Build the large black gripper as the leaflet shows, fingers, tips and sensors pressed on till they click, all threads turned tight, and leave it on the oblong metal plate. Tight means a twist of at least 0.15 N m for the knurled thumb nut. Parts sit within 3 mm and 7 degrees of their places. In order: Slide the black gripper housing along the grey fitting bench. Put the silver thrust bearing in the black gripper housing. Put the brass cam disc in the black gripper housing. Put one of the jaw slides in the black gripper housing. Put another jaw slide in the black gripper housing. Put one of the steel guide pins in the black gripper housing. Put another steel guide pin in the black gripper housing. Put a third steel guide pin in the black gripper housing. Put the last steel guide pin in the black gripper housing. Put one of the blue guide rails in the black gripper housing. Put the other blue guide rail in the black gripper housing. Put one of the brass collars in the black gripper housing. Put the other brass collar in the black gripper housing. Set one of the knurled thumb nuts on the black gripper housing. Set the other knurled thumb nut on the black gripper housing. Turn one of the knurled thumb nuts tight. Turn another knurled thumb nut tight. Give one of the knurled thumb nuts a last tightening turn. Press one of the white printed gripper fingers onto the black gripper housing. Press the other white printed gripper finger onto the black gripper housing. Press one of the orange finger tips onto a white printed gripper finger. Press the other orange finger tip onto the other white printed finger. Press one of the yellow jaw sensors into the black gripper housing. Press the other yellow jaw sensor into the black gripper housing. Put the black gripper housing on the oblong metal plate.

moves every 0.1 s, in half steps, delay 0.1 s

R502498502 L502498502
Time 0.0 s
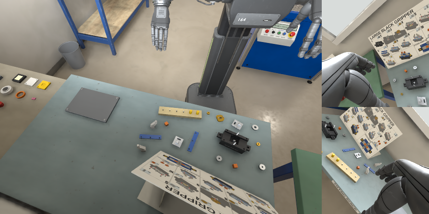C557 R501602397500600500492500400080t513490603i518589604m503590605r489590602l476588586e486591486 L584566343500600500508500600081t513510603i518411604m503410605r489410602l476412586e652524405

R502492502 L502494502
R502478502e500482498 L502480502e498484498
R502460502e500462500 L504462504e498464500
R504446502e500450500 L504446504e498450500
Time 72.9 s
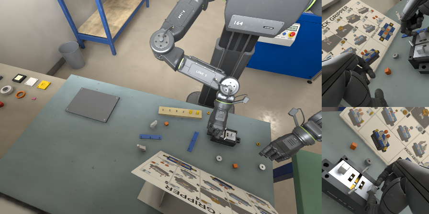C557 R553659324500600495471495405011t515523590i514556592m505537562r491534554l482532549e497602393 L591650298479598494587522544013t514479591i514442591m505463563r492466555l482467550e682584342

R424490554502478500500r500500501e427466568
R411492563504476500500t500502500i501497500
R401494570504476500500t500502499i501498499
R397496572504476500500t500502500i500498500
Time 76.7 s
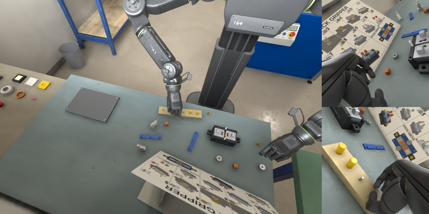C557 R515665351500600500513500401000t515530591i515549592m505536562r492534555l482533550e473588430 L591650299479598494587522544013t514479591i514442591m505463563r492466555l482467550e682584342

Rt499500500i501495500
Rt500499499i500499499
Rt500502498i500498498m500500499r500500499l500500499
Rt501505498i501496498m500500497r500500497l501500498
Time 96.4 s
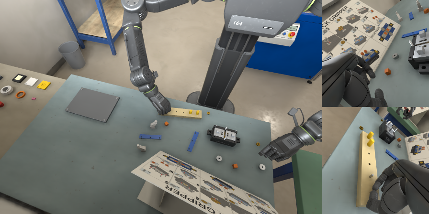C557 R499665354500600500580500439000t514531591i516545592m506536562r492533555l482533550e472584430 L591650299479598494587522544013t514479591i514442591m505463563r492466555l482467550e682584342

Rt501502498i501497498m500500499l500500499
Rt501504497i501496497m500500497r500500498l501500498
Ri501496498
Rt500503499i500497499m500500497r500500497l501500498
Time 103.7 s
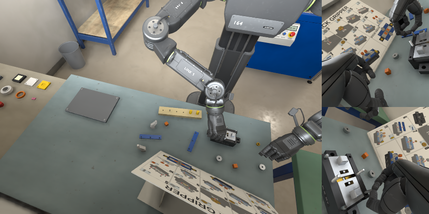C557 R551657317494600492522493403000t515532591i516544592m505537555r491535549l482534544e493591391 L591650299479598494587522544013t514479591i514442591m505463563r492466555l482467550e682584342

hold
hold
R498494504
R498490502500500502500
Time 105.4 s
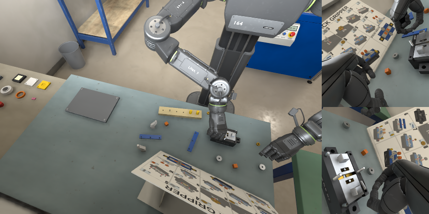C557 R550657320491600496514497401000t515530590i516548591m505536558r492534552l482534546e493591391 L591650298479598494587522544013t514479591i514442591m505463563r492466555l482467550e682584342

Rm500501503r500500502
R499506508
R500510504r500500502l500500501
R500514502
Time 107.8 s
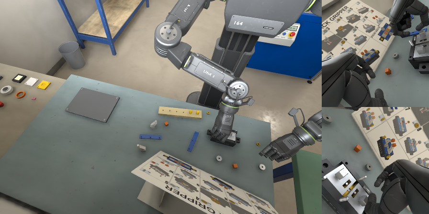C557 R555655319483598506477502403007t515525591i515553592m506537562r492534555l482533550e508589378 L591650298479598494587522544013t514479591i514442591m505463563r492466555l482467550e682584342

R508494495501518512500e545456464
hold
hold
hold
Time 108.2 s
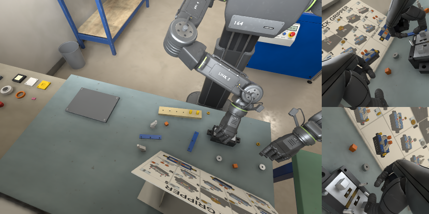C557 R557655318477597508467500405007t515525591i515553592m506537562r492534555l482533550e514584374 L591650298479598494587522544013t514479591i514442591m505463563r492466555l482467550e682584342

hold
R498510502500506500500e510502495
R496522504498512500500e515504493
R496526504498512500500e515500493
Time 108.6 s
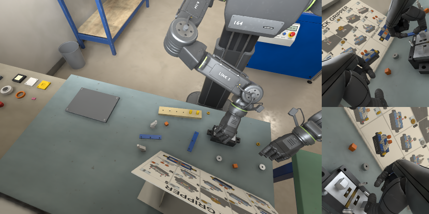C557 R557656318478597509466501406007t515525591i515553592m506537562r492534555l482533550e515584374 L591650298479598494587522544013t514479591i514442591m505463563r492466555l482467550e682584342

R498522504e515500493
R498516502e513494493
R498510502e510496495
R498506502e508494495
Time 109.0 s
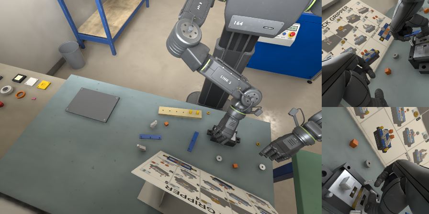C557 R556659318478597509462500408007t515525591i515553592m506537562r492534555l482533550e517583372 L591650298479598494587522544013t514479591i514442591m505463563r492466555l482467550e682584342

hold
hold
hold
hold
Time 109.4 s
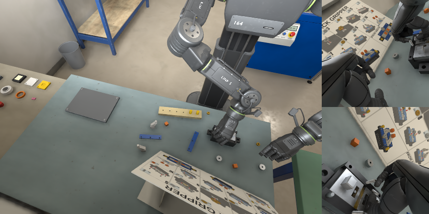C557 R556660318478597509462500408007t515525591i515553592m506537562r492534555l482533550e517583372 L591650298479598494587522544013t514479591i514442591m505463563r492466555l482467550e682584342

hold
Rt500505500i501495500
hold
Ri500495500
Rt500502500i499500500
Rt500502500
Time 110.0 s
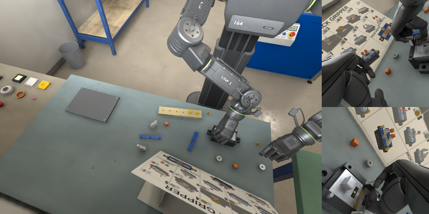C557 R556660318478597509462500408001t515530591i515550592m506537562r492534555l482533550e517583372 L591650298479598494587522544013t514479591i514442591m505463563r492466555l482467550e682584342

Rt500503500
Rt500503500
Rt499504500
hold
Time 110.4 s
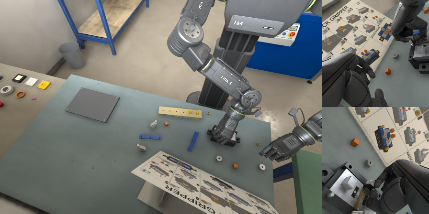C557 R556660318478597509462500408000t515533591i515551592m506537562r492534555l482533550e517583372 L591650298479598494587522544013t514479591i514442591m505463563r492466555l482467550e682584342

Rt500504500
Rt501501498i501497498
Rt501502497i501495497m500500498r500500498l500500498
Rm500500497
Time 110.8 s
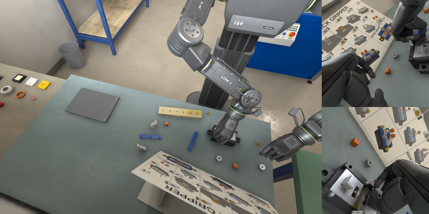C557 R556660318478597509462500408000t515533591i515551592m506537562r492534555l482533550e517583372 L591650298479598494587522544013t514479591i514442591m505463563r492466555l482467550e682584342

Rt500503498i501495498r500500497l501500498
R500498504m500500497l501500498
Rt500501500i500499500r500500498
Rm500500498r500500498
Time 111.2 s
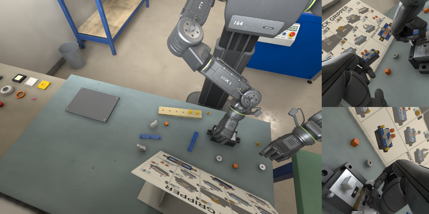C557 R556660318478597509462500408000t515534590i516548591m506537558r492534552l483533547e517583372 L591650299479598494587522544013t514479591i514442591m505463563r492466555l482467550e682584342

Rr500501498l500501499
hold
hold
R498500502
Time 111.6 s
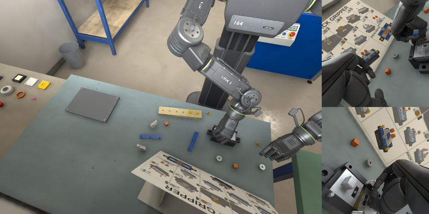C557 R556660318478597509462500408000t515534590i516548591m506537557r492535550l482534546e517583372 L591650298479598494587522544013t514479591i514442591m505463563r492466555l482467550e682584342

hold
hold
R498490502
R498480502500500498500e498478498
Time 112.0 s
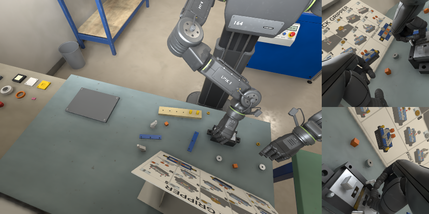C557 R556660318478597509462500408000t515534590i515548591m506537557r492535550l482534546e517582372 L591650298479598494587522544013t514479591i514442591m505463563r492466555l482467550e682584342

R496474504497498492500e492468499
R496476504495496484500i500499500e478468506
R494484504490494475500
R492492505487492465500t499502501i500497501m500500506r500499505l500499504
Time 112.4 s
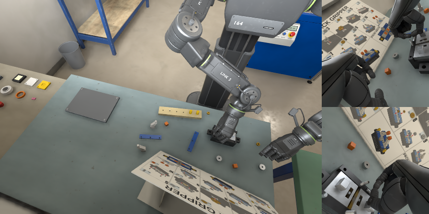C557 R556656318485599506463500407000t515535589i516547591m506537557r492535550l482534546e513578373 L591650298479598494587522544013t514479591i514442591m505463563r492466555l482467550e682584342

R492496505485492459500i500497501
R490498505485490457500i500496501
R490498505484490455500t500501499i500499499
R492500505484490455500t501503498i501497498m500500498r500500499l500500499
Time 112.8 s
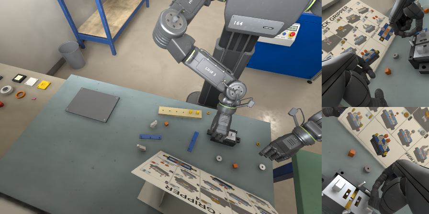C557 R556656318509600497469500405000t514536591i516545592m506537562r492534555l482533550e502580380 L591650298479598494587522544013t514479591i514442591m505463563r492466555l482467550e682584342

R494500504490494469500i501497498r500500497l500500498
R496500504495496482500m500500497
Rm500500497r500500498l500500498
Rr500501498l500501498
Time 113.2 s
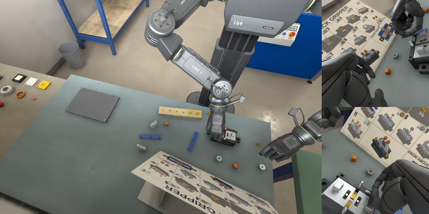C557 R555656318523597494471500404000t515536590i516545592m506537559r492534552l482533548e496582385 L591650299479598494587522544013t514479591i514442591m505463563r492466555l482467550e682584342

hold
Rm500500499
R502500502502502506500t500502499i500498499l501500500
R506502500505506516500t500498500i500501500m500500502r500500502l501499502
R510504497506510524500t500494500i499504500m499500504
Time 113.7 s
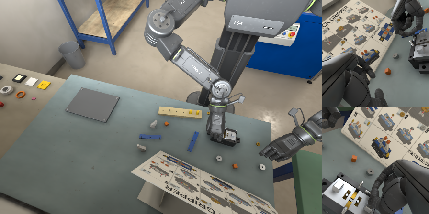C557 R555656318522597494471501404000t515536590i516545592m506537558r492535551l482534546e498582384 L591650299479598494587522544013t514479591i514442591m505463563r492466555l482467550e682584342

R510504497508512525500t500493500i499505500m499500504l500499502
R508504499506510522500t500495500m500500503r500500502
Rl500500502
hold
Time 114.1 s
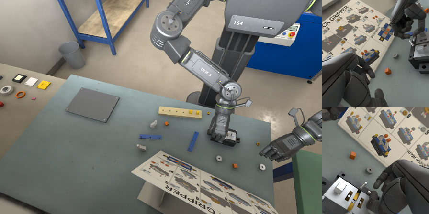C557 R557657317508600497465500406001t514529590i515550592m505537562r492535554l482533549e504582380 L591650298479598494587522544013t514479591i514442591m505463563r492466555l482467550e682584342

Rr500499501
hold
R500498502
hold
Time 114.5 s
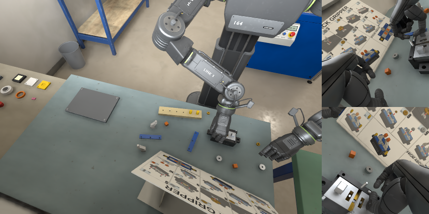C557 R557657317507600497465500406002t514529590i515550592m506537562r492534555l482533550e504582379 L591650298479598494587522544013t514479591i514442591m505463563r492466555l482467550e682584342

hold
R500500504494508506500
R502500506491516511500
R502504506491514511500
R502510504
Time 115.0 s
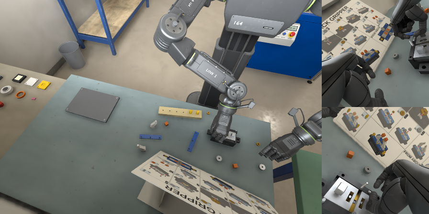C557 R557657318502600493459495409002t514529590i515550592m506537562r492534555l482533550e506583378 L591650298479598494587522544013t514479591i514442591m505463563r492466555l482467550e682584342

R500512502
R498512502
R498510502e508502495
R498508502
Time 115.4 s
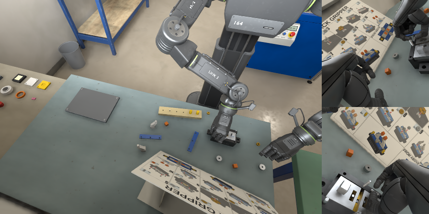C557 R557660318501600492458494409002t514529590i515550592m506537562r492534555l482533550e507585378 L591650298479598494587522544013t514479591i514442591m505463563r492466555l482467550e682584342

hold
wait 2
Rt500503500i500497500
Rt500505500i501495500
Ri501495500
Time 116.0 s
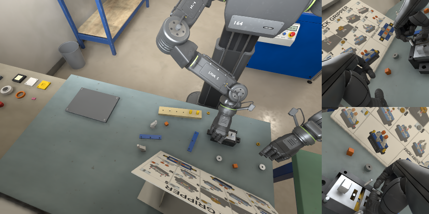C557 R557660317501600492458493409000t515530590i515549592m506537562r492534555l482533550e507584377 L591650298479598494587522544013t514479591i514442591m505463563r492466555l482467550e682584342

Rt500504500i501495500
Rt500499499i500499499
Rt500502498i500497498m500500499r500500499l500500499
Rt500503497i500496497m500500497r500500497l500500498
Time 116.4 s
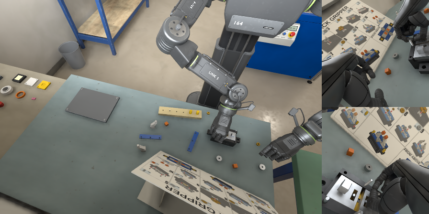C557 R557660317501600492458493409000t515532590i516546592m506537562r492534555l482533550e507584377 L591650298479598494587522544013t514479591i514442591m505463563r492466555l482467550e682584342

Rt500504498
Rt500502499i501498499m500500497l501500498
Rm500500497r500500498l500500498
hold
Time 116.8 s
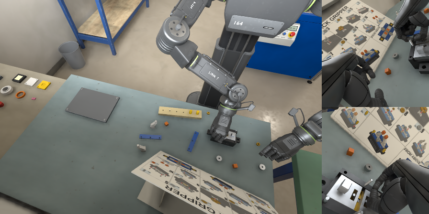C557 R557660317501600492458493409000t515532590i516545592m506537559r492534552l482533548e507584377 L591650298479598494587522544013t514479591i514442591m505463563r492466555l482467550e682584342

R500498502i500498499r499501499l500501499
R500496502
R500494502
R500492502
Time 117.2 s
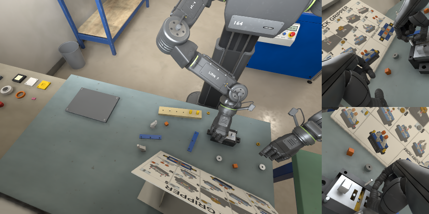C557 R557660317501600492458493409000t515532590i516545592m506537557r491535551l482534546e507584377 L591650298479598494587522544013t514479591i514442591m505463563r492466555l482467550e682584342

R498490502
R498488502
R498490502
hold
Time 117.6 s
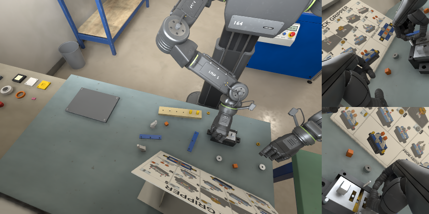C557 R557659317501600492458493409000t515532590i516545592m506537557r491535551l482534546e507583378 L591650298479598494587522544013t514479591i514442591m505463563r492466555l482467550e682584342

hold
R500498504
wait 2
R498496502495496486500
R496492502488492473500
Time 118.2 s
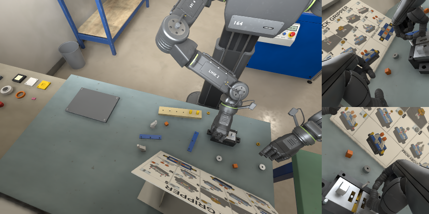C557 R557658318501600492458493409000t515532590i516545592m506537557r491535551l482534546e506583378 L591650298479598494587522544013t514479591i514442591m505463563r492466555l482467550e682584342

R492490505485490463500
R490488505485488459500
R492486505485488457500e446514550
R494484504485488457500i500497499e450512550
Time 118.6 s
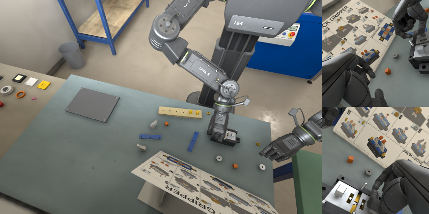C557 R557657317522596485462495407000t515532590i516545592m506537557r491535551l482534546e497586386 L591650299479598494587522544013t514479591i514442591m505463563r492466555l482467550e682584342

R494482504485486457500i500497498m500500499r500500499l500500499
R492482505487486457500t500503499
R492480505486486455500i501496498m500500498r500501498
R492478505488488455500l500501499
